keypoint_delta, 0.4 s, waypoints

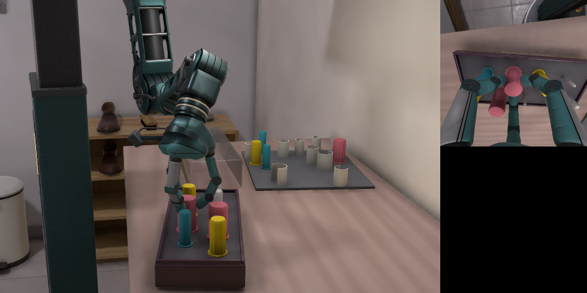R -57 395 961, -1 100 0, 44 1 90, 29, tips 0 -23 152, 19 11 152, -19 11 152. Base. Camera 1279, 0 29 96, 100 -1 0

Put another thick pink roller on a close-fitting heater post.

R500493500498501495502501505t500497500i503502500m497502500 B500500500
